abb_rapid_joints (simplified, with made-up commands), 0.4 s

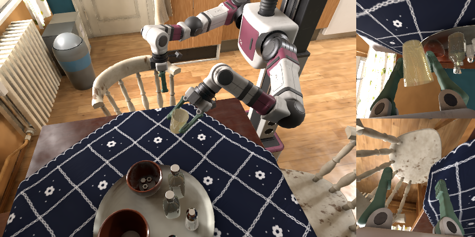R joints 90 -8 26 -164 108 -148, 520 84 65, 0 0 -100, 0 100 0, 100. L joints 28 77 110 -126 83 -119, 504 403 136, 73 24 -64, -50 83 -25, 48. Torso joints 533. Camera 562 891 689, -8 -67 -74, -99 17 -4
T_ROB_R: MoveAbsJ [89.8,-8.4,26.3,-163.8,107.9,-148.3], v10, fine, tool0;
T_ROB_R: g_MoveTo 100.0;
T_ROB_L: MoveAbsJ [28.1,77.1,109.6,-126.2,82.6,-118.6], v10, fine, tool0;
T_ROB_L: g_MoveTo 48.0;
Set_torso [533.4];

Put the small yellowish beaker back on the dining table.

T_ROB_R: MoveAbsJ [89.9,-8.4,26.1,-163.8,107.7,-148.3], v10, fine, tool0;
T_ROB_L: MoveAbsJ [20.7,78.5,120.1,-124.3,84.8,-125.8], v200, fine, tool0;
T_ROB_L: g_MoveTo 45.0;
